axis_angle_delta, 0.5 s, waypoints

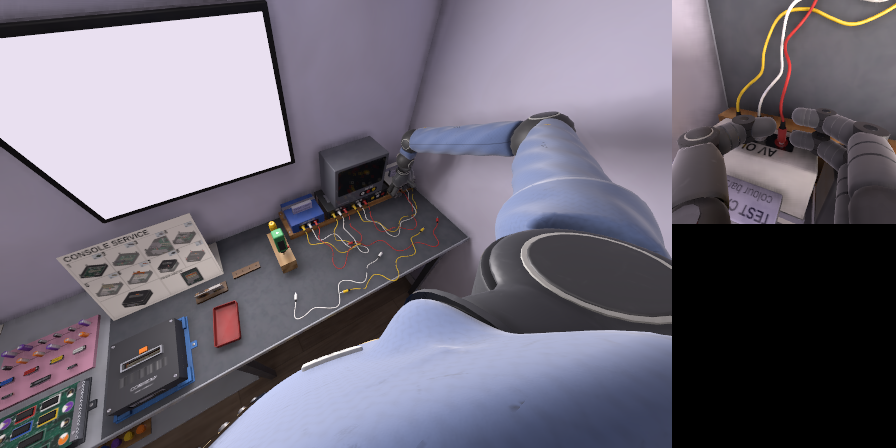R 740 -784 70, 12 -27 -95, 1 96 -27, 17, tips 0 -21 160, 15 19 160, -15 18 160. Base. Head -29 52. Camera 122 -47 927, 54 -29 -79, -48 -88 0

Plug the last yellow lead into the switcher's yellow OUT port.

position: -0.3 0.2 0.8; rotation: 0.19 0.30 -0.94 0.3; gripper: 1.7; thumb: 0.0 0.0 -0.1; index: 0.0 0.1 0.0; middle: 0.0 0.1 0.0
base: 0.0 0.0 0.0
head: -0.1 -0.1
